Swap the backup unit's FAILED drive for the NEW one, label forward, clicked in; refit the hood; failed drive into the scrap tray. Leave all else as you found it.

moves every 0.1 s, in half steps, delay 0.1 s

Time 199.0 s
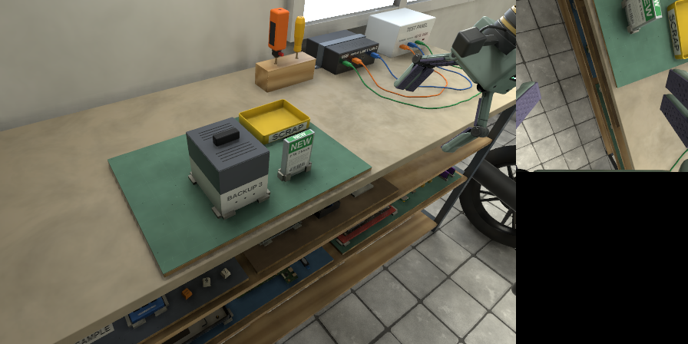C542 R569570363461591516472471592120e666566346

hold
R497500500503494500500e502492494
R492502501508484496500e503480490
R482502501515470494500e502464484
R472502501522456491500e494468498
R463502502532438487500e474488531
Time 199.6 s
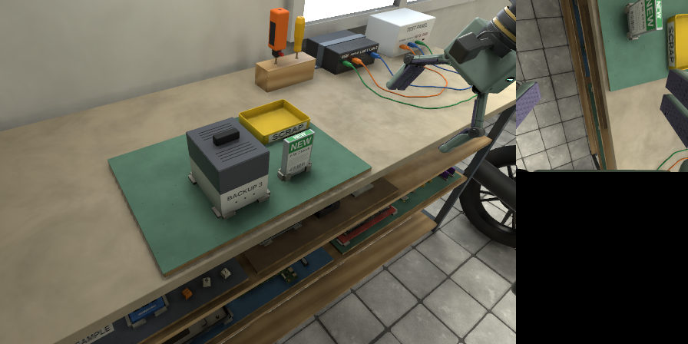C542 R565570363462591518452464580120e666561344

R455502504540424483500e457504558
R448502503543416480500e446508569
R448502503541416478500e442504564
R448500503542414477500e440502560
R449500504542414477500e442500551
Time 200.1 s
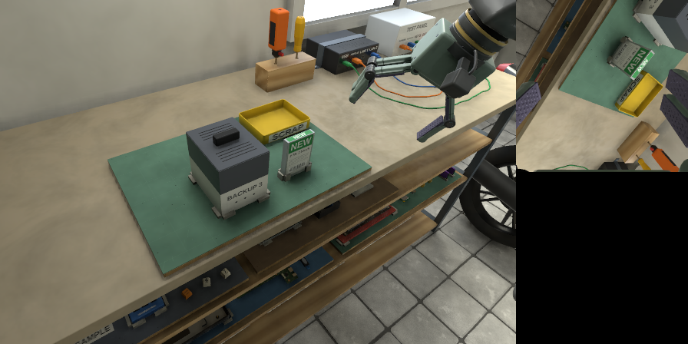C542 R552570364463590523409460507120e651562360

R449500504541414476500e458478529
R448500503543414472500e459470524
R449498504543416472500e447478530
R449500504540418473500e444492535
R448500503542416471500e444490531
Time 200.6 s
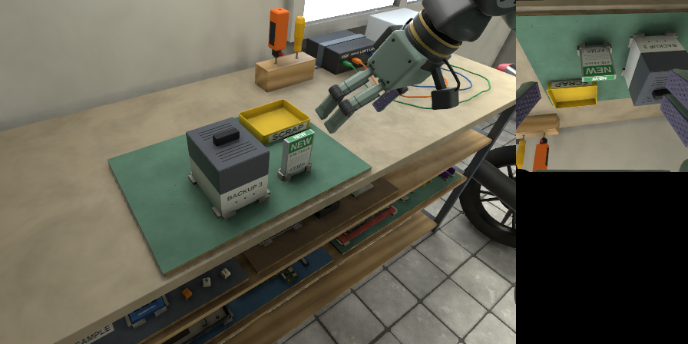C542 R538570365464589529430495428120e637557369

R450500503542418471500e459468512
R449502504541416468500e460468510
R448502503541414466500e452478517
R448504503540416467500e443490520
R448506503541416466500e444492518
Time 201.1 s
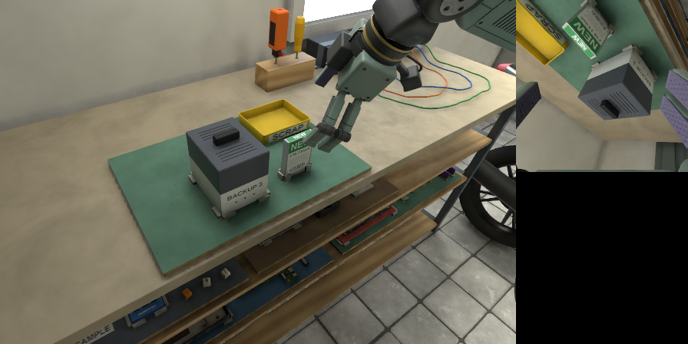C542 R524571365465587535505538408120e624551374

R449506504541418466500e445494516
R449508504539418464500e446490512
R449512504539420462500e447488510
R448512503540420460500e448488509
R450514503539420462500e449490504
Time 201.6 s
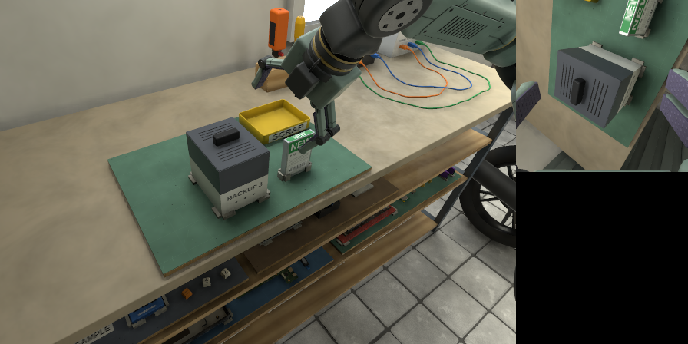C542 R510574366467585541577549459120e609548377

R450516503537420460500e451496506
R450518503536422459500e447504508
R450518503537424458500
R455518504533430462500
R466514502526444469500
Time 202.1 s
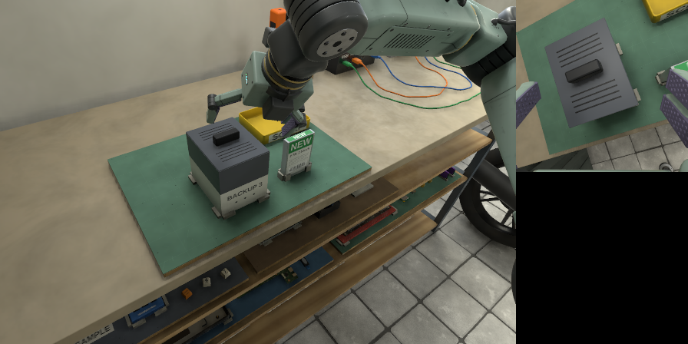C542 R496578367468583546592516536120e595547378

R476510502520460477500
R483508500512474487500
R492504501505488494500
R497502500502496497500
R500500500
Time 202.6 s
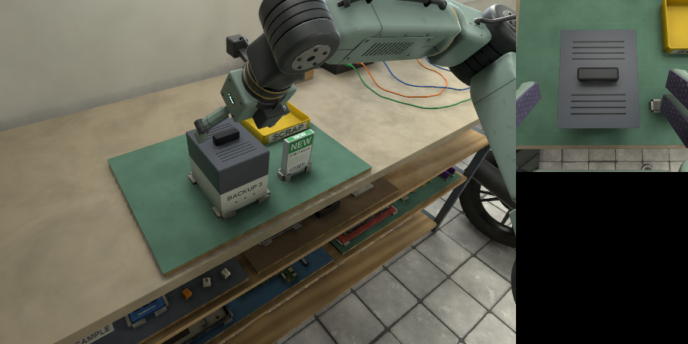C542 R492580367468582547583500556120e591547378

hold
hold
R498510503
R491526508e502506504
R488542513
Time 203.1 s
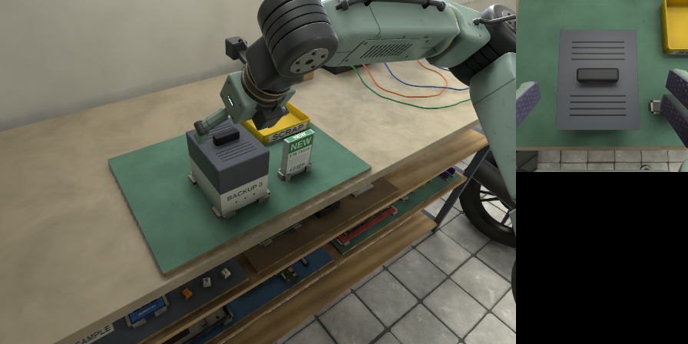C542 R491583368468582547583500556120e591547378

R485550516
R485550516
R486544515
R491526508500498503500
R498510503
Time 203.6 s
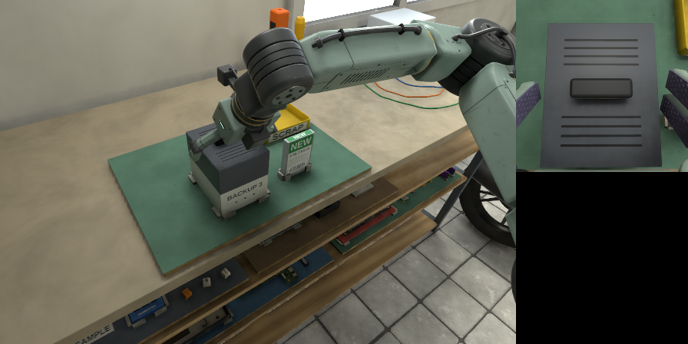C542 R488594372468582547583500556120e589553380

R502502501500500500500
hold
R500500500500500500468
hold
hold
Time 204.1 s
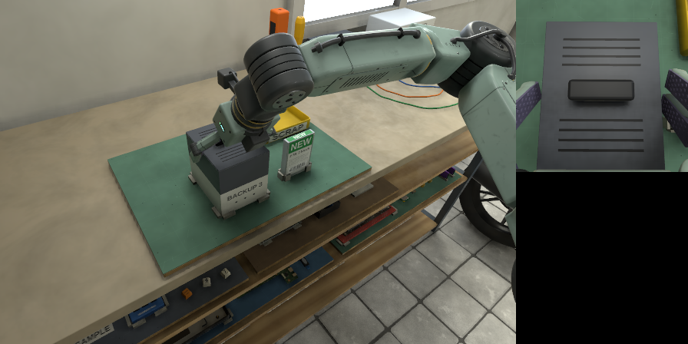C542 R488594372467582547583500556114e590553380

hold
hold
hold
hold
R500488500
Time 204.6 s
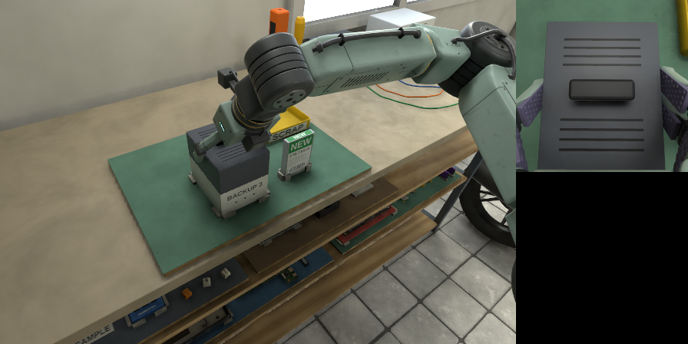C542 R488594372467582547583500556103e590553380

R500470500
R494446501e496468489
R485424504
R461422508
R433442512
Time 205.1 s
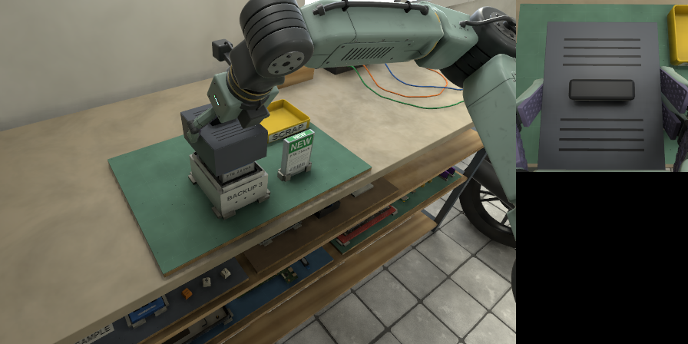C542 R484579373468582547583500556103e586546377

R412470517
R400488520
R397504520e414500478
R400510520e418504476
R403520520e420516477
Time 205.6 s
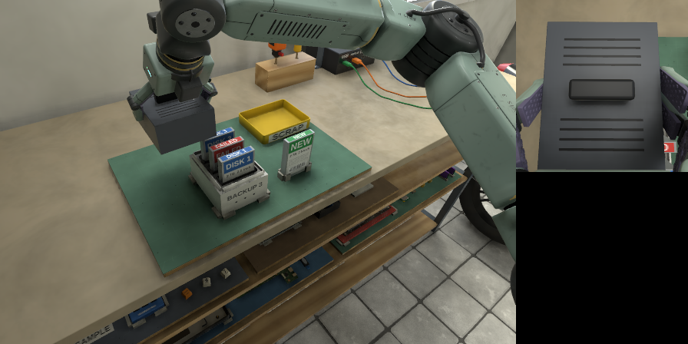C542 R458576377468582547583500556103e563545372

R411540518e427528480
R430568513e446538489
R460588507e473544502
R482596504e492546511
R494596501e499544514
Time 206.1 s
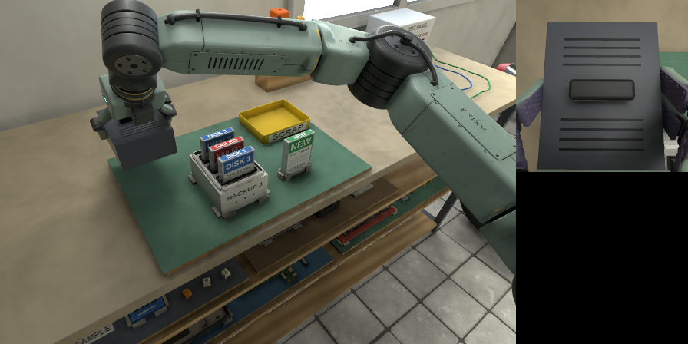C542 R443594380468582547583500556103e550555369

R500580500
R503556500
R502534501
R500522500
R498512499
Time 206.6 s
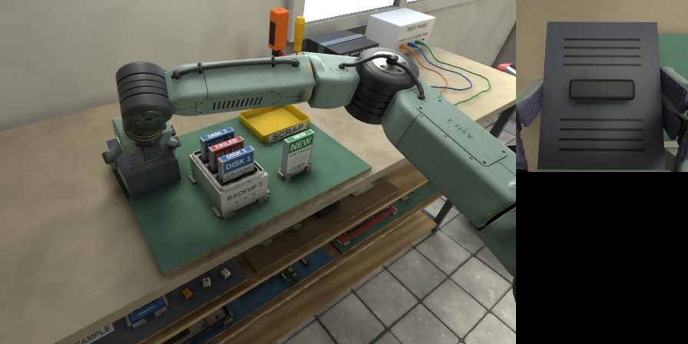C542 R443609381467582547583500556103e551562372

hold
hold
hold
R501502498500500500512
hold
R500500500
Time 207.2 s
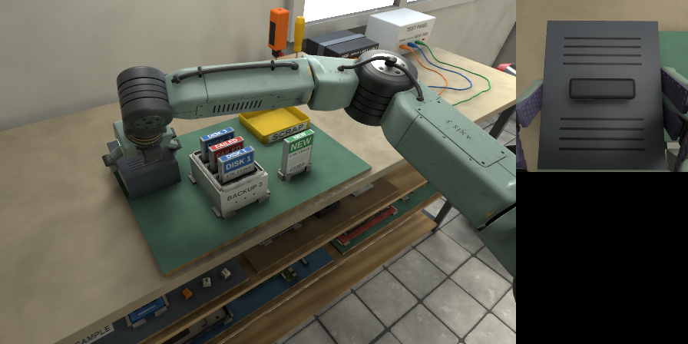C542 R443609380467582547582500557111e551562372

R499498502
R499494502
R500480500
R503460500
R510434497e505464494
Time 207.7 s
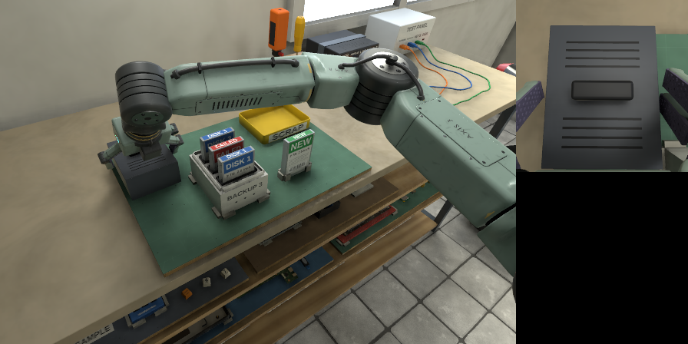C542 R443605380467582547583500556116e551561371

R521416496e516452495
R546418489498500499500
R572432484497500498500
R588454479495500496500
R598470476495500496500e578476519
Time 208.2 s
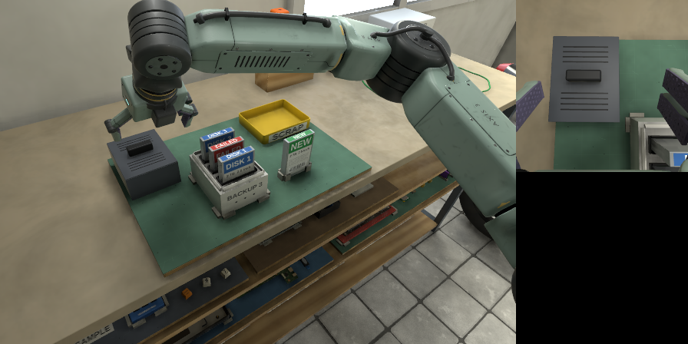C542 R457586377468583546582501557116e563550374

R601480476495500496500e582480517
R604482475496502495500e582484514
R599484474496502495500e577490510
R590488477495500496500e572494507
R569498484495500496500
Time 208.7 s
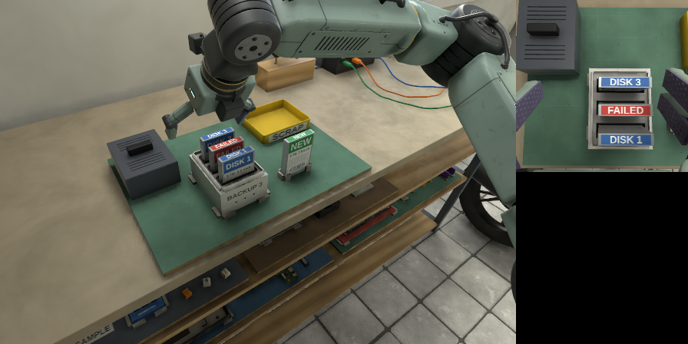C542 R484581370469585544582501557116e584547377

R544508491
R522510494
R507504498
hold
hold
R496520505500500500466
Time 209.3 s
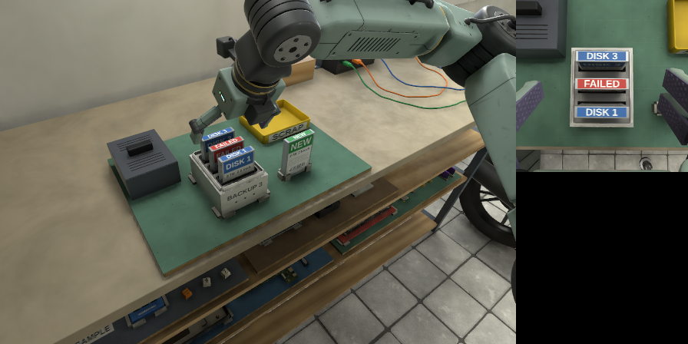C542 R490582369471586543583500556116e589547378

R494540508
R493550510
R494542508
R499526504
R499510502
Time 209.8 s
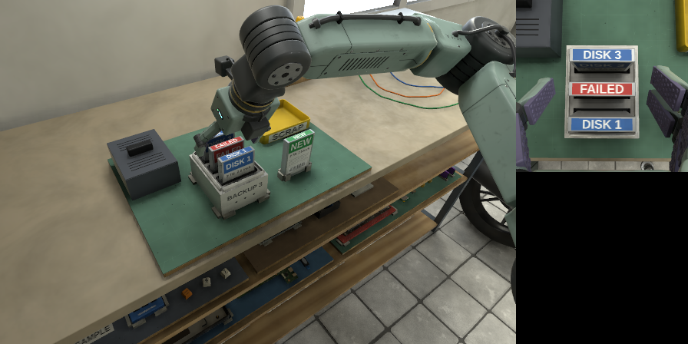C542 R488592371471586543583500556088e589553380

hold
hold
R500500500500500500470
hold
hold
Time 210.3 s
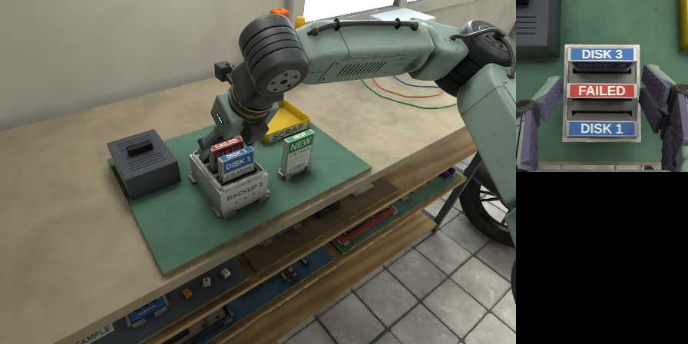C542 R488592371471586543583500556078e589553380

hold
hold
hold
hold
R500496500
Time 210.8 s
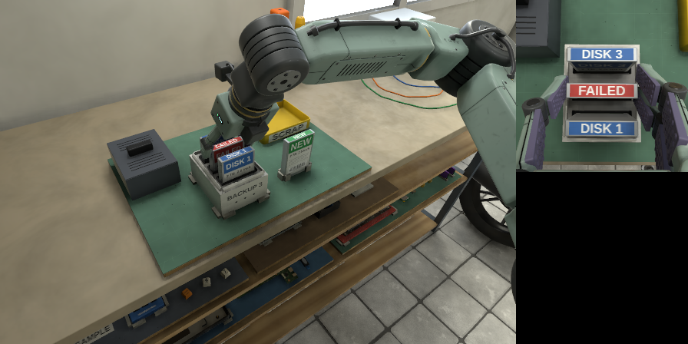C542 R488592371471586543583500556069e589553380

R500494500
R500490500e502488497
R500486500
hold
R500496500
hold
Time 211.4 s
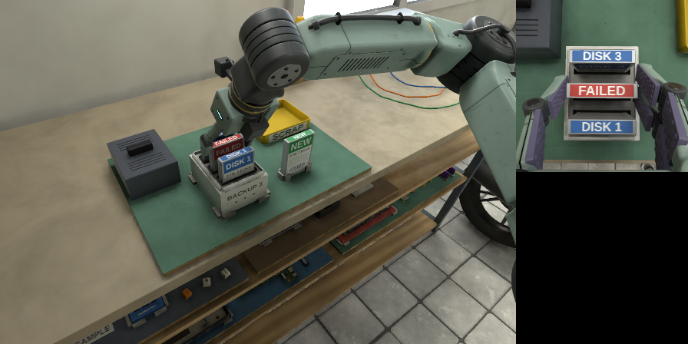C542 R488591371471586543583500556069e589551379

R501498498
R501496498
R500478500
R500454500
R502424501
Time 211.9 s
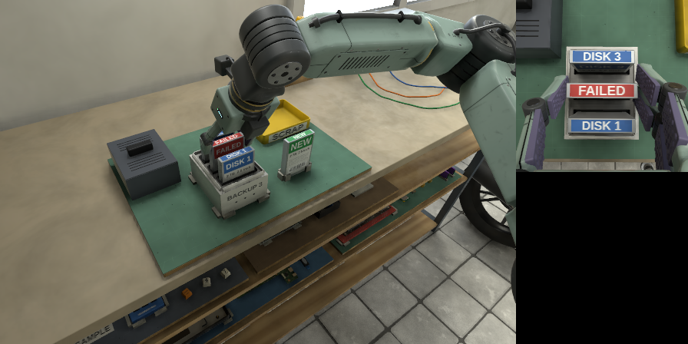C542 R488587371471586543582500557069e589549379

R506406505e499460484
R520404520e516460485
R540414540e534472488
R559444562e560496497
R572476574e573516502
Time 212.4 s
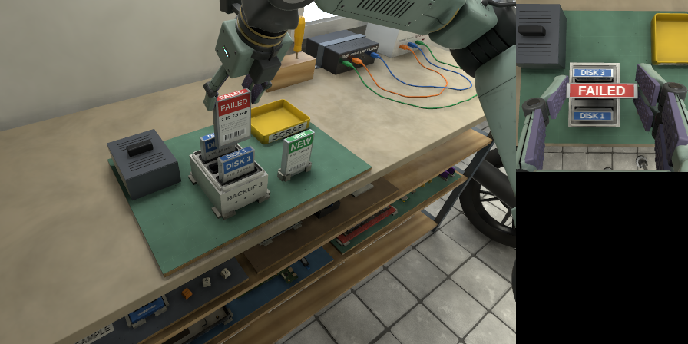C542 R494565377471586543582500557069e596542376

R577504578e579532504
R572526574e575540504
R556558559e564550505
R537584538e548554506
R520602517e535554506
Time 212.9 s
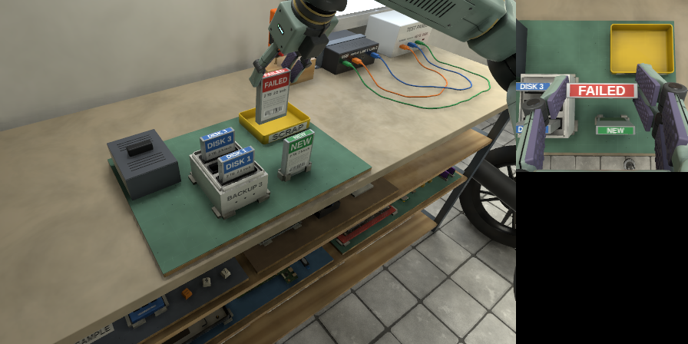C542 R511572396470585542582501557069e615555378

R506598505
R501578498
R500554497
R500532500
R500522500
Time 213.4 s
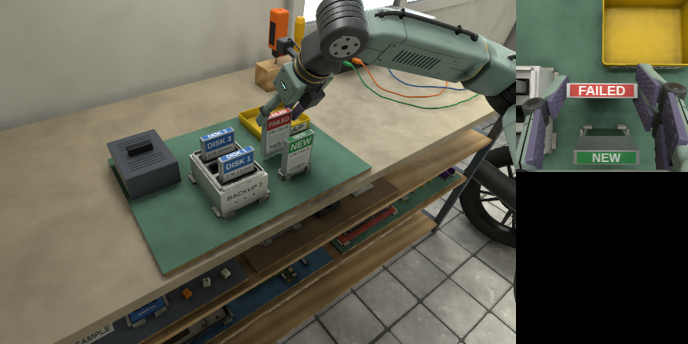C542 R513593397471586543583500556069e618565379

R500510500
hold
hold
R500500500498500499522
hold
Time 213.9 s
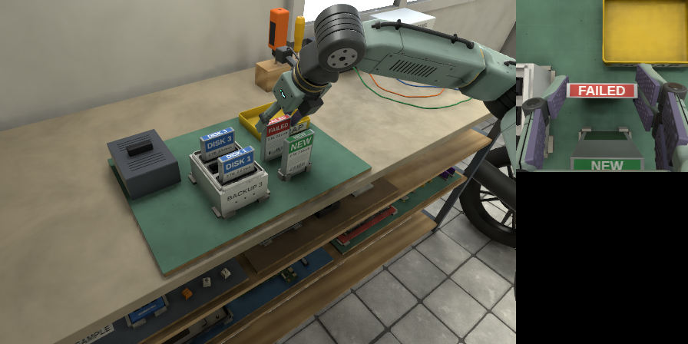C542 R513595397471586543583500556070e618565379

R500498500
R501494498
R507478490
R516462479
R536456452500498500500e529472484
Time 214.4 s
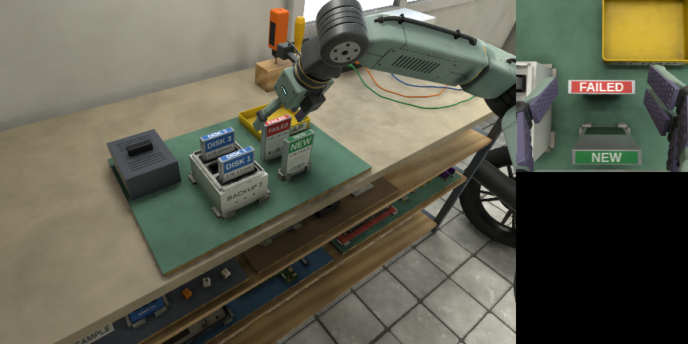C542 R514591395471586542582500557092e619563379

R552464431
R549476434500498500500
R536490452
R519498474498498499500
hold
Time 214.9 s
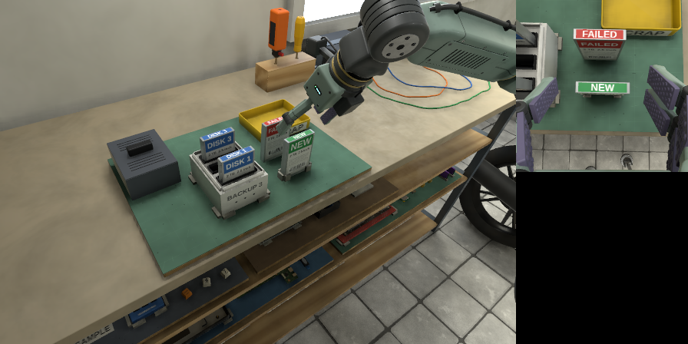C542 R525585381470585542581500558091e627561375

hold
hold
R498520503500502500490
R494540508
R493548510500502500500e502520504
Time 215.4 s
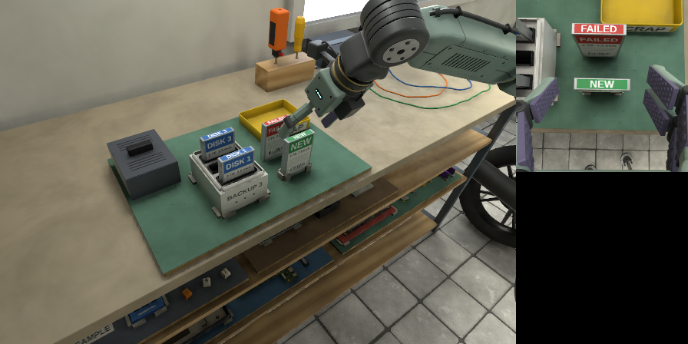C542 R525589382471586542582500557085e627563376

R494542511500502500500e502512501
R498524506
hold
hold
hold
R500500500500500500470
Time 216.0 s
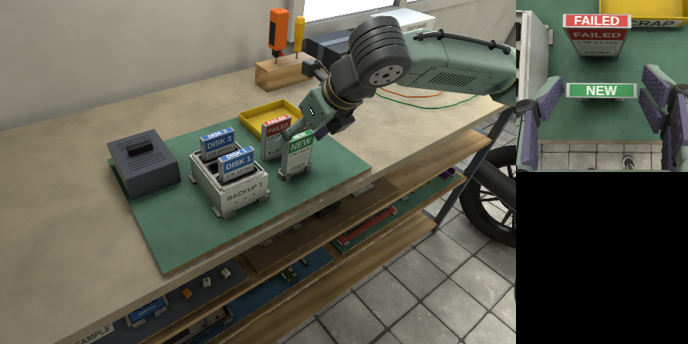C542 R524595383471586542582500557082e627565376

hold
hold
hold
hold
hold
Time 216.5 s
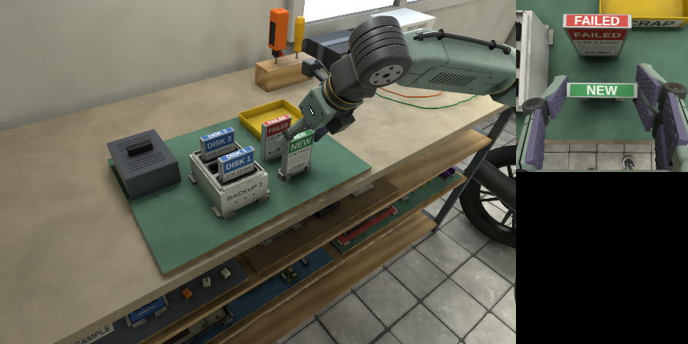C542 R524595383471586542582500557070e627565376

hold
hold
R500488500
R500468500
R500438500
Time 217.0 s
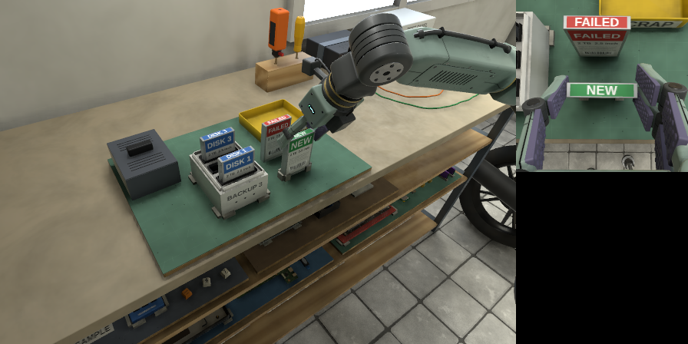C542 R524592383471586542582500557069e627563376

R500410500
R488396496e474440495
R470396490e455432496
R443410482e433432500
R418440473e413440502
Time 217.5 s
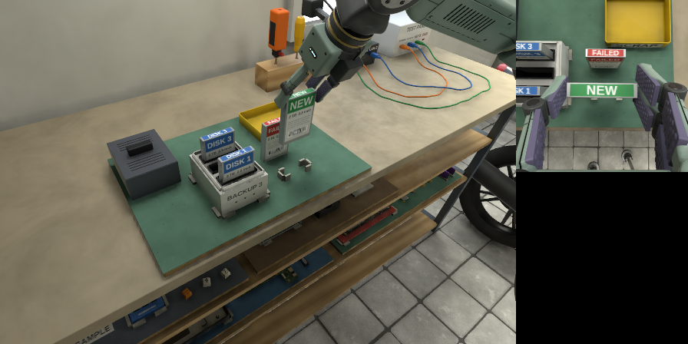C542 R518567381471586542582500557069e617548375

R400464467502502501500e399448502
R392484464e394460498
R401510468e407478498
R416542472e426498502
R443560482e454516508
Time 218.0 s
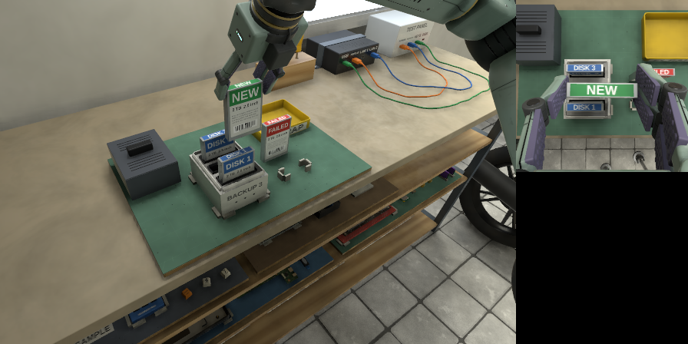C542 R492566372472586543583500556069e591539375

R473560490e480522510
R492542497e498518509
hold
hold
hold
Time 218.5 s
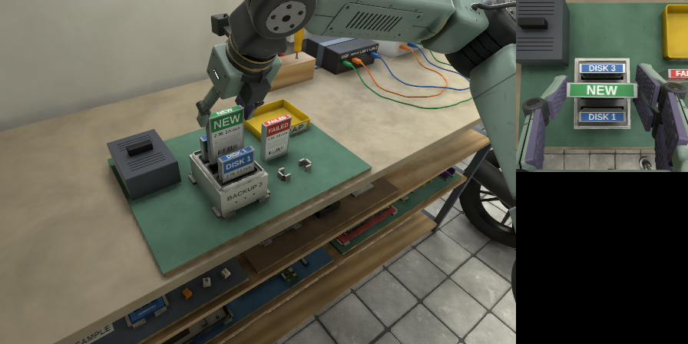C542 R488575371471586543583500556069e588543376

R502514501
R501530498500498500500
R501538498
R500540500
R500548500
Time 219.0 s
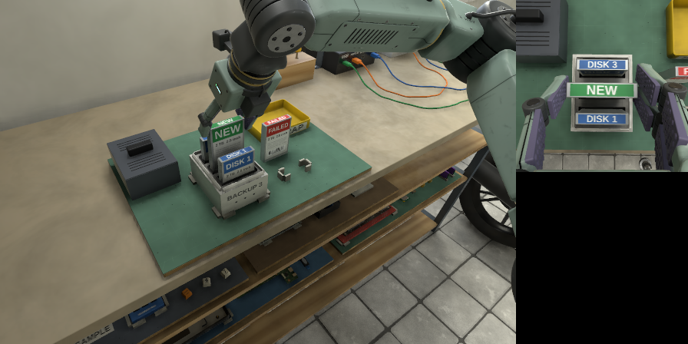C542 R488582371471586542582500557069e589546378

R500554500e504520508
R500544500e504514505
R501530498e502512504
R501524498e502510504
R500522500
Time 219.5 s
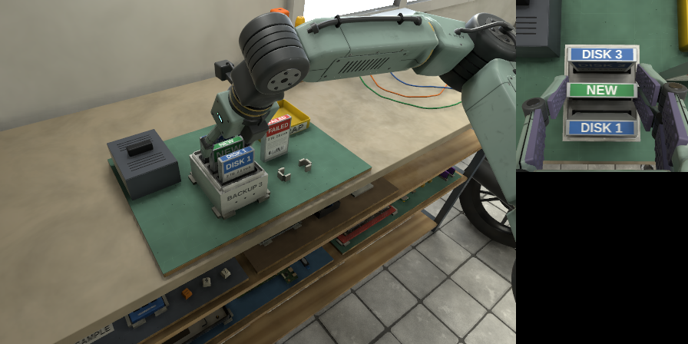C542 R488592371470585543582500557069e589550379

R500524500
hold
hold
R500516500
R500510500
R500502500
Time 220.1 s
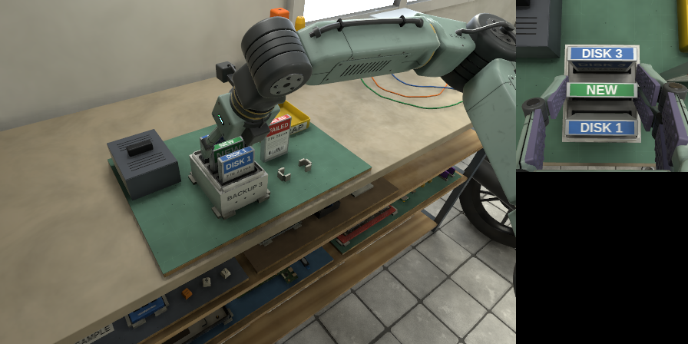C542 R488592371470585543582500557069e590550379

R500494500
R500492500
hold
hold
R500494500500500500540
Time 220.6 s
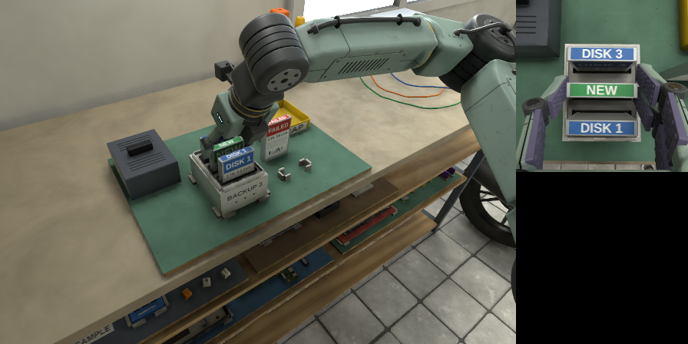C542 R488592371471586542582500557069e589550379

R500496500500500500540
R501498498500500500540
R498500499500500500540
R492486501500500500538
R480468503
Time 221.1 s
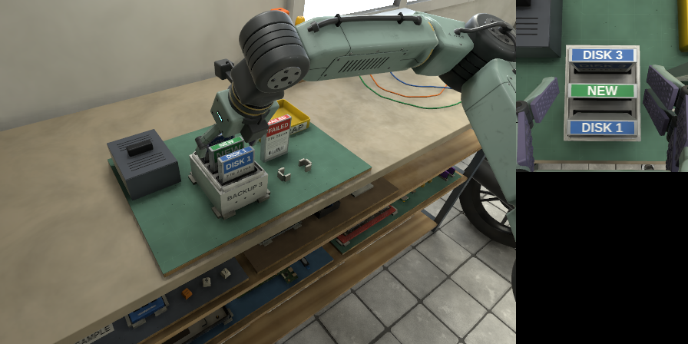C542 R487590371470586542582501557099e589550379

R451466508504500501500
R420474513506500502500e431482486
R400486517506500505500e419486482
R394494518508500506500
R392502517508500506500
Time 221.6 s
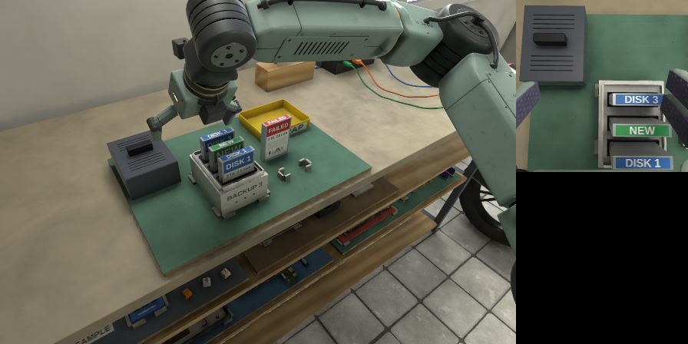C542 R466584375469583546583500557120e571547375

R394510518508500506500
R408532516506500505500e426520479
R426554512506500505500e444526485
R457556508
R482546504
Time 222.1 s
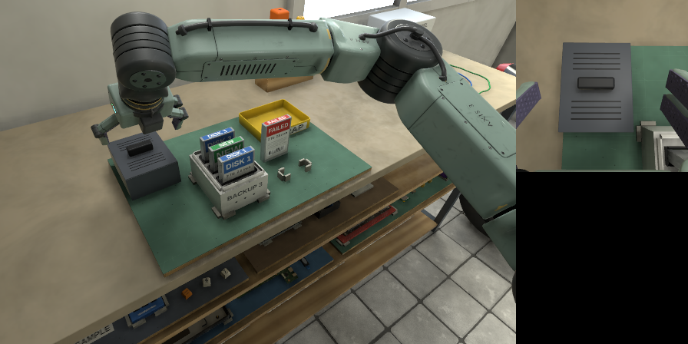C542 R445593378467580550583499556120e553552370

R496526502
hold
hold
hold
R498514503
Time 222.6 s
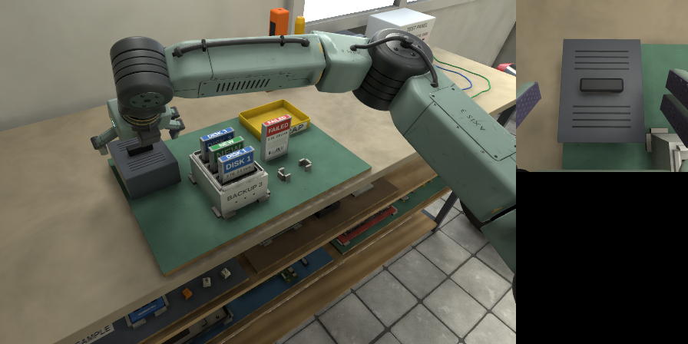C542 R444597378466579550583500556120e553554370

R495530506
R494544508
R493548510
R494542508
R495532506e499510502
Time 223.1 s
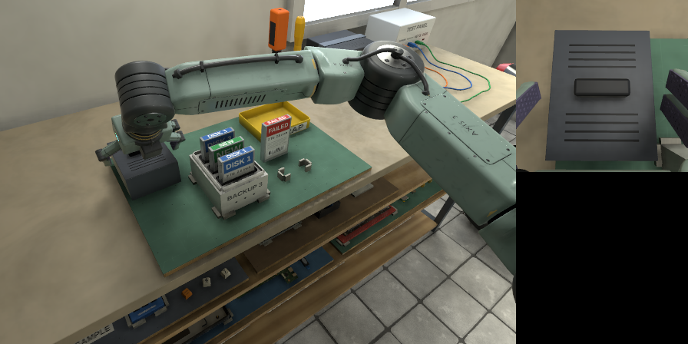C542 R443607380466579550583500556120e551560371

R498518503
hold
hold
hold
R500500500500500500468
hold
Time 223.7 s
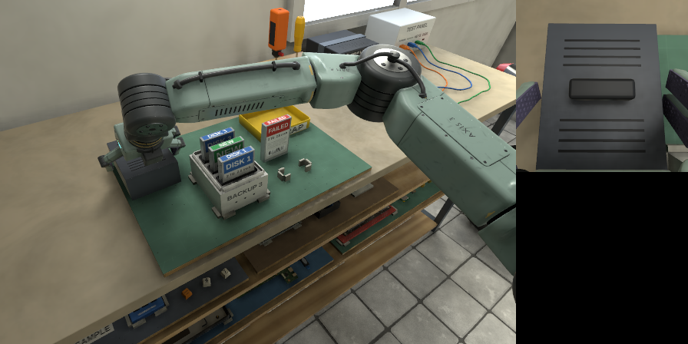C542 R443609381466579550583500556119e551560371

hold
hold
hold
hold
hold
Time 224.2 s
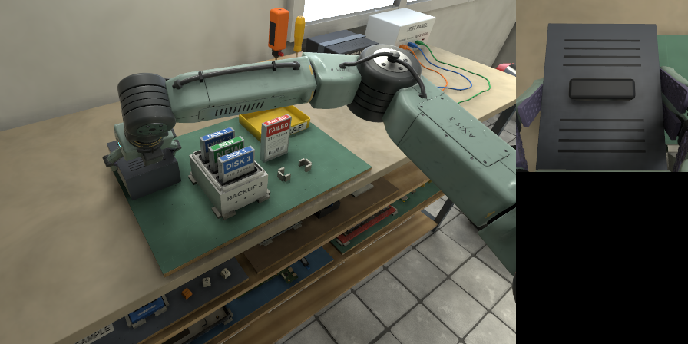C542 R443609381466579550583500556104e551560371

hold
R500490500
R500472500
R500446500
R501422498
